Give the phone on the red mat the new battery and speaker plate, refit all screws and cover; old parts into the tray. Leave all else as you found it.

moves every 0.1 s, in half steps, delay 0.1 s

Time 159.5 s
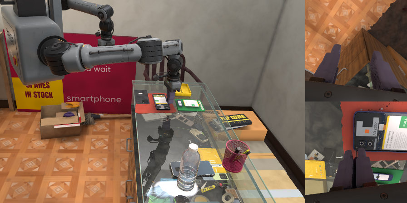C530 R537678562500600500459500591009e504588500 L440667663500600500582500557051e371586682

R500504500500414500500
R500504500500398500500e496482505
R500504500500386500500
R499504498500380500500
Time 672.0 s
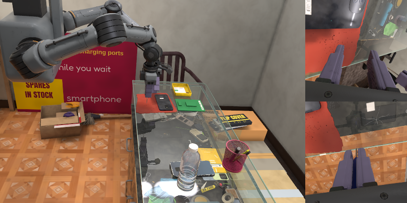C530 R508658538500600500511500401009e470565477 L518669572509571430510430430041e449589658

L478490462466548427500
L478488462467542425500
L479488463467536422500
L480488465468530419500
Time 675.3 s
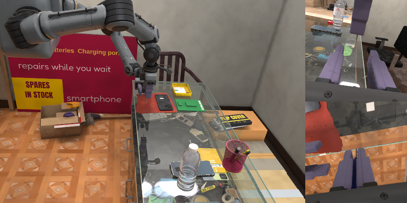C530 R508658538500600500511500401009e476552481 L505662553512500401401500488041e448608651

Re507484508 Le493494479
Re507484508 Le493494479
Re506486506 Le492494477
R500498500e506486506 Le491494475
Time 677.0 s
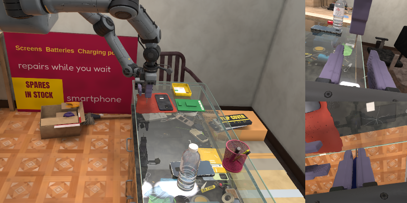C530 R508658538500600500511500401009e479543486 L505662553512500401401500488041e440605634

L503500485
L505500468
L505498456
L507500455
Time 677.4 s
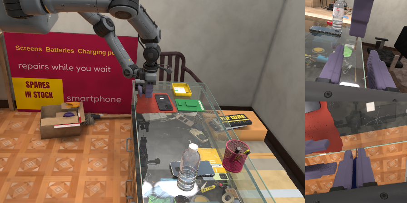C530 R508658538500600500511500401009e479543486 L506662548511500401401500489041e441605632

L507500452
L505500451
L504500459502500499500
L505500468
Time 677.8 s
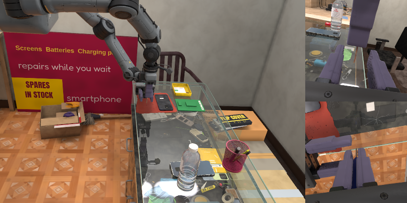C530 R508658538500600500511500401009e479543486 L507662539511500401401500489041e442607624

L504500482
L502500495
hold
L500498500499500498460
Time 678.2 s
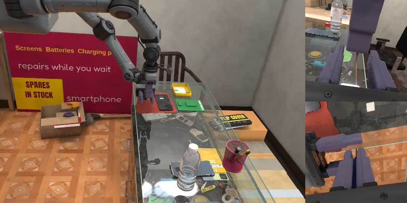C530 R508658538500600500511500401009e479543486 L508662534511500401401500489041e443607621

hold
hold
hold
hold
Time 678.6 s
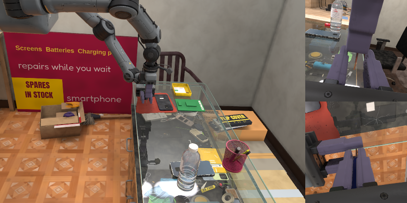C530 R508658538500600500511500401009e479543486 L508662534511500401401501488021e442607621

hold
hold
L500500500500500500500
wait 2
R500500500500500500513
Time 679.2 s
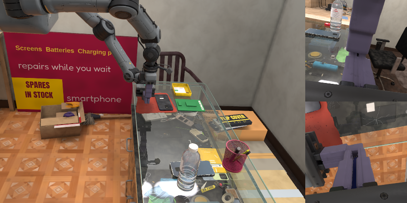C530 R508658538500600500511500401009e479542485 L508662534511500401401500489001e442607621

hold
hold
hold
hold
hold
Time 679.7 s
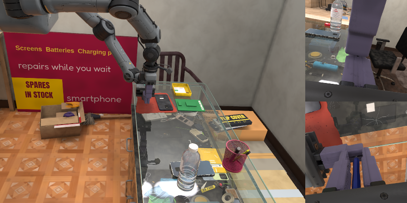C530 R508658538500600500511500401022e479542485 L508662534511500401401500489002e442607621

R500490500
R500474500
R500458500
R500448500
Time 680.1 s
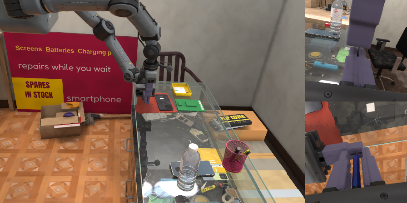C530 R508655538500600500511500401022e479541485 L508662534511500401401500489002e442607621

R503444501499500507500
R504450500496500518500
R505458502496500525500 L500500500
R505468502496500525500
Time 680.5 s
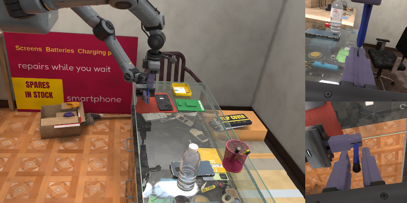C530 R508642538492600499512500401022e478534484 L508662534512500401401500488002e442607621

R504480500496500518500
R501492502499500510500
R500498500
hold
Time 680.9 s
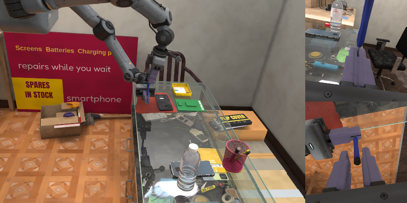C530 R509639538480598497511500401022e478534490 L508662534512500401401500488002e442607621

R500500500499500498478
hold
hold
hold
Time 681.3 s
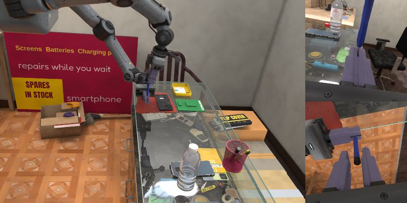C530 R509639538481598497511499401018e478534490 L507662534511500401401500489002e442607621

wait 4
L500500500500500500529
hold
hold
hold
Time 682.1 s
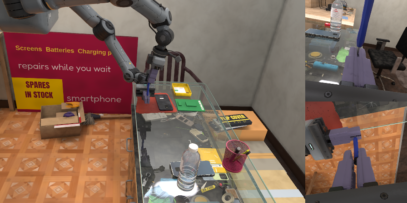C530 R509639538481598497511499401010e478534490 L508662534511500401401500489004e442607621

hold
hold
L499498510
L495494528
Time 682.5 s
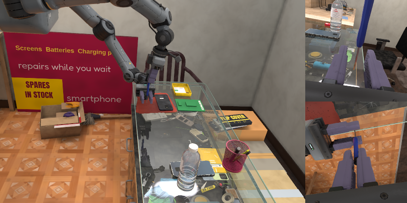C530 R509639538481598497511499401010e478534490 L508662534511500401401500489031e442607621

R500500500 L494490554
L490484577
L488484585502500503520
L488488580502500508500
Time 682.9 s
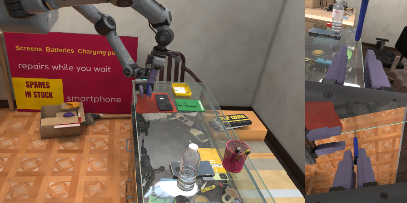C530 R509639538481598497511499401010e478534490 L506660545512500401401500488031e443603632

L488494569509500527500
L488502560520496560500
L490506559529490580500
L487510558531484583500
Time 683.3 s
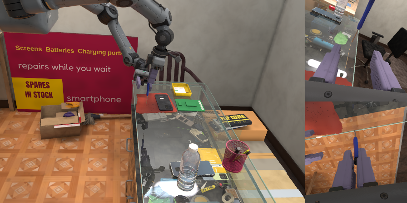C530 R509639538481598497511499401010e478534490 L503659562512515402406470484051e444592649

L484512557530478582500e496424558
L484512557530472582500
L484510557531466579500
L484512557533460575500e486452536
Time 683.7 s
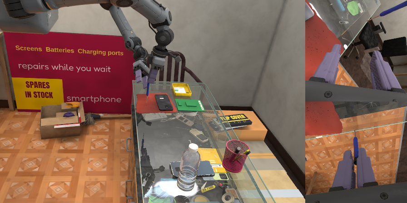C530 R509639538481598497511499401010e478534490 L500661575511545411446428457051e443575662

L485510559533456571500e482462533
L485510559531450567500e489464522
L486510561532444565500
L486508561534440561500
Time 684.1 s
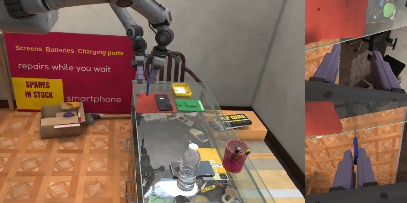C530 R509638538481598497511499401010e478534490 L496664589509570430509429430051e440565669

L484508562535436554500
L484508562535432549500
L484508562535428545500
L487506562535426538500e512484493
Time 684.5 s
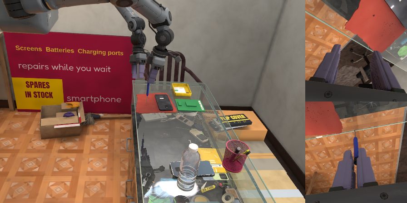C530 R509639538481598497511499401010e478534490 L493665603506589455567463436051e439560671

L485506563537424532500e516486488
L484506562538422527500e518492483
L487504558537424521500
L489506554535430513500
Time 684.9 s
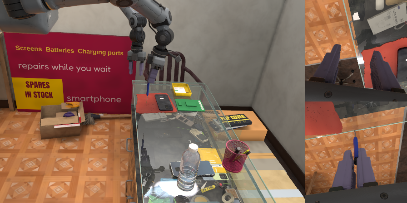C530 R509638538481598497511499401010e478534490 L489666617503599484598494481051e441557670

L489504538526448506500
L495502516513476502500
hold
hold
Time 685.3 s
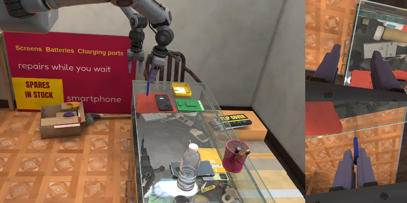C530 R509639538481598497511499401010e478534490 L488667624501600500599499512051e443557667

L501500497
hold
hold
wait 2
B499499502
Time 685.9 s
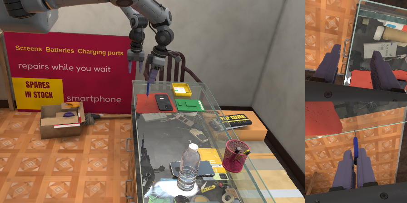C530 R509639538481598497511499401010e478534490 L488667624501600500599499511051e443557667

B497496507
L499500498 B494492514
B490488522
B487484529
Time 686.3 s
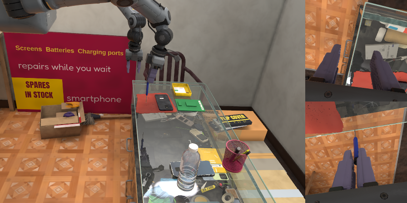C530 R508638539481598496514499401010e478534491 L484667624501600500599499514051e440557666

B484479536
B481475543
B478472549
B476469554
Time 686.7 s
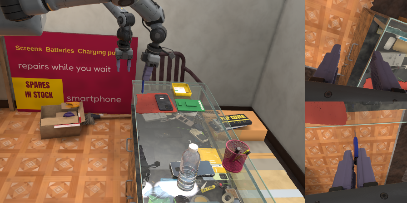C530 R502639544481598494526499403010e478534492 L468667625501600500597499526051e421557663

B474466560
B472463565
B470459569
B469457573
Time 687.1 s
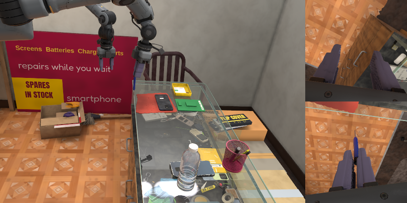C530 R491639551483598491544499410010e478534495 L442667624501600501590499544051e390557652

B468456576
B467454578
B467453580
L501502497498500501500 B466453581
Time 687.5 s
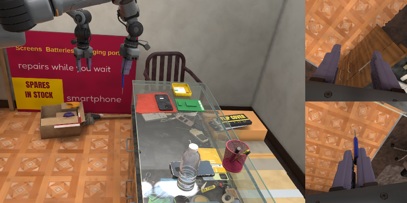C530 R476639555485598487564499423010e476534498 L411667615501600501577499564051e354557630

L501500502 B466453582
B466452582
B466453580
B467454578
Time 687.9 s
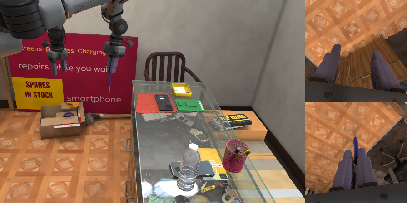C530 R459639556489598483581499442010e474534501 L382667598500600500558500581051e323557598

B468456576
B469458573
B471460569
B472462565
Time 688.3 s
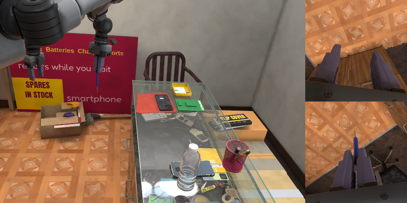C530 R444639553493598481593499462010e471534503 L359667576500600500538500593051e302557562

B474465561
B476468555
B479472549
B481476543
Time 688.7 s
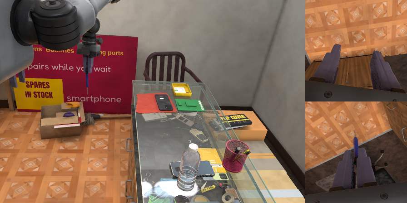C530 R434639549497598481598499480010e469534504 L346667556500600500521500598051e291557530

B484480536
B487484529
B490487522
B493491515
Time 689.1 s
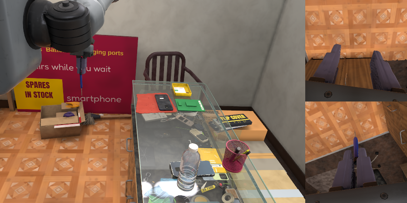C530 R428639545499598480599499489010e467534505 L340667544500600500511500599051e288557510

B497496507
hold
hold
hold
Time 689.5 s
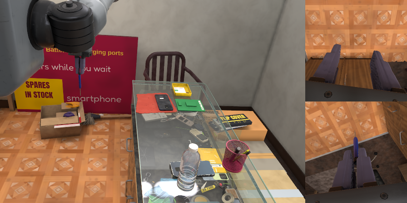C530 R427639545499598481600499492010e467534505 L339667541500600500508500600051e288557505

hold
hold
R516500496
R534498488
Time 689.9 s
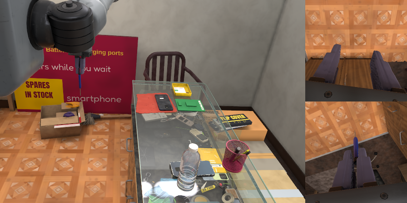C530 R427639544499598480600499492010e467534505 L339667541500600500508500600051e288557505

R562498479e563496485
R584498473e584504478
R603496467e594498467
R614496461e595488458
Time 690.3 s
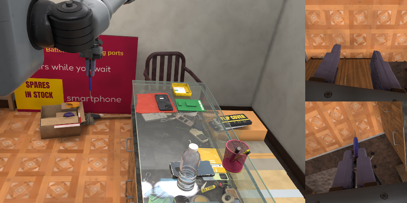C530 R442638539499598481600499492010e480533502 L339667541500600500508500600051e288557505

R615496460e594496451
R616496462e591504446
R618496461
R617496459
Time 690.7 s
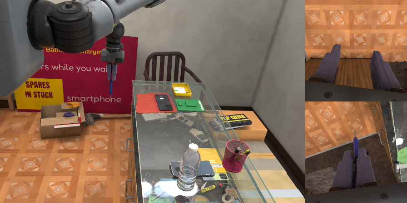C530 R468637531499598481600499492010e501532491 L339667541500600500508500600051e288558505

R615496460
R616496462
R616494462e551494439
R616496462e548504438
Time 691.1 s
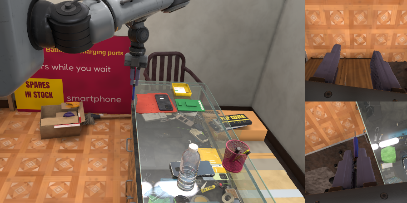C530 R494636522499598481600500492010e517532477 L339667541500600500508500600051e288557505

R616496462e549518436
R615496460
R616496462
R618496461
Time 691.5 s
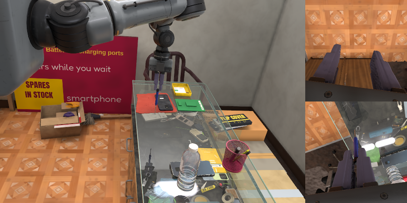C530 R520635513499598481600500492010e527534462 L339667541500600500508500600051e288557505

R616496457
R613494457502500499500
R611496456513506502500e529530429
R609496457525510507500e533546401
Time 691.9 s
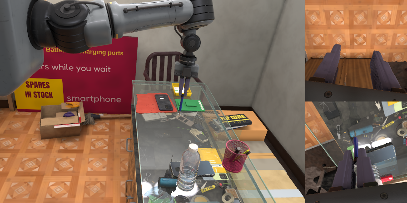C530 R543634505499598481600500492010e533537451 L339667541500600500508500600051e288557505

R607496453535514513500e531556384
R602494454542518513500e517554384
R600492450544520517500e507546399
R599490448544520517500e503532427
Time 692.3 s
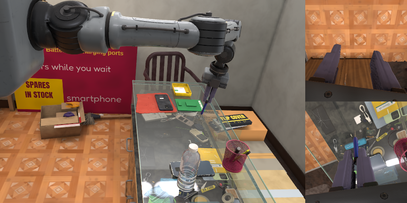C530 R567633494490599507598511482010e538548428 L339667541500600500508500600051e287558505

R593488441533514514500
R584486437521508509500
R575486430509504504500
R568488425
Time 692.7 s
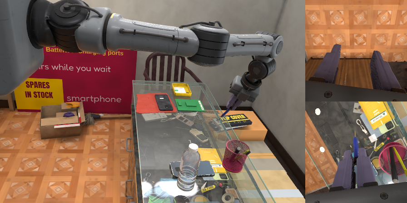C530 R589630479481592534593528477010e538552419 L339667541500600500508500600051e288557505

R559492425e497498575
R550496430500502500500e494516575
R540498441e494526550
R529498454499500498500e496522518
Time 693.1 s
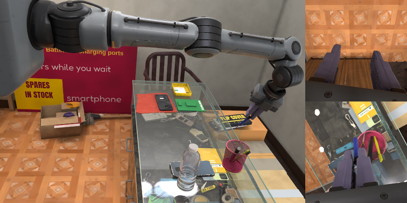C530 R601628462481592535593528476010e538552433 L339667541500600500508500600051e288558505

R517500472
R507500489500500500500
hold
hold
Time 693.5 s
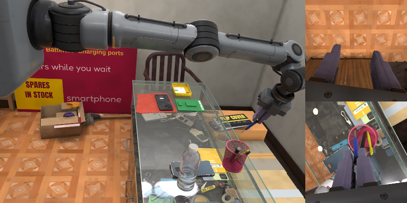C530 R605628457482592535593528476010e537555435 L339667541500600500508500600051e288557505

R501520502
R503542501e500514488
R504554500e499520487
R507558501e500516479
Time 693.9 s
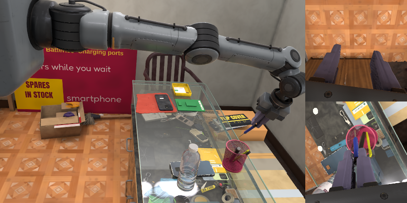C530 R605634457481592535593528476010e538556434 L339667541500600500508500600051e288558505

R509560500499500498500
R509562500
R505560502
R504558502
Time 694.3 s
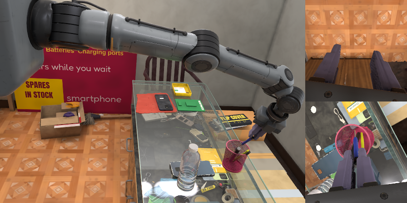C530 R606648457481592534593528477010e538560430 L339667541500600500508500600051e288557505

R502548503
R499538503
R502526503
R501518502
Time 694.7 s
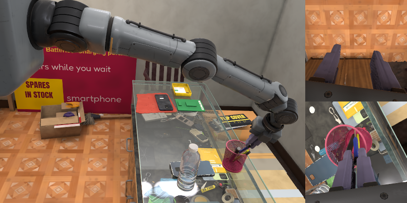C530 R606658458481592534593527476010e537566428 L339667541500600500508500600051e288557505

R499516503
R501516502e495524503
R499516503e492526507
R499514503e492530509
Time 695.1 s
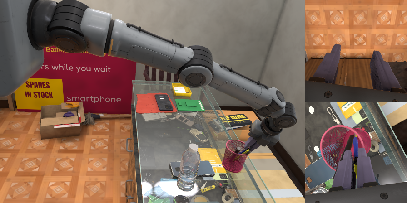C530 R606661458481592534593527476010e536571429 L339667541500600500508500600051e288558505

R499508503
hold
hold
R500500500
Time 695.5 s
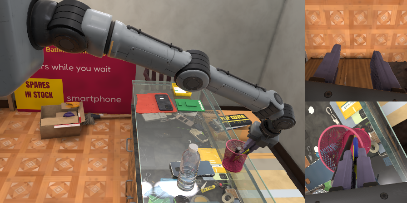C530 R606663459482592534593527476010e534575430 L339667541500600500508500600051e288557505

hold
R500500500500500500512
hold
hold
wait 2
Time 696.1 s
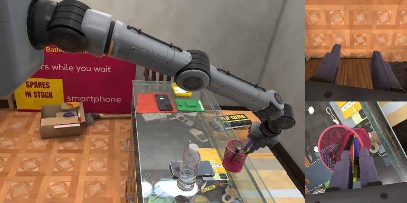C530 R606663459482592534593527476022e534575430 L339667541500600500508500600051e288557505

hold
R502498499
R504484495
R505470493500500500538
R505460493
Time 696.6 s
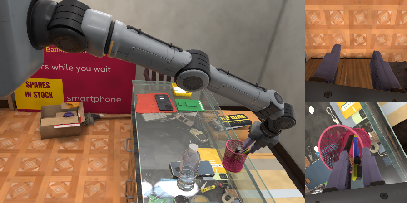C530 R606662458481592534593527476022e535573430 L339667541500600500508500600051e288557505

R500460496
R492466502
R486474508
R482476513
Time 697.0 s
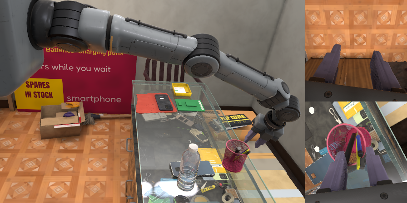C530 R606653457482592534593527476041e538561426 L339667541500600500508500600051e288557505

R482476513
R479470516
R465456527
R452446536
